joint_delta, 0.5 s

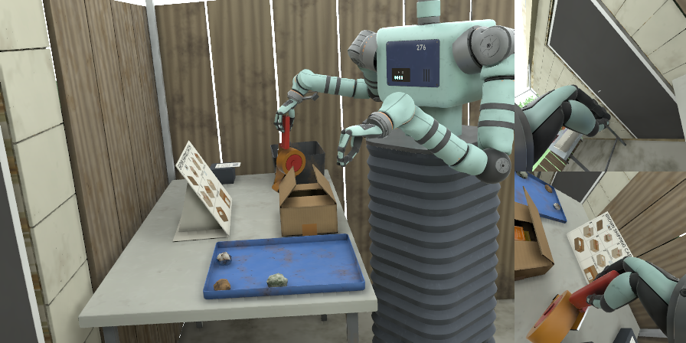R joints -50 29 60 115 102 -81 -12, 77 -599 291, 2 -5 -100, 99 -15 3, 16, tips 13 23 104, 19 52 105, 4 53 104. L joints 13 10 -21 124 9 -81 54, 481 125 352, 52 -9 -85, -85 -4 -52, 0, tips 10 -34 102, 18 -40 105, 4 -42 105. Torso joints 428. Base. Camera 1331 1010 660, -55 -80 -25, -81 58 -8

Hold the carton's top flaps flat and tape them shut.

R516571487397712384278486t504525491i498484494m500493497 L501500501501502498500500t500500500i501502500m499502500 B500500500
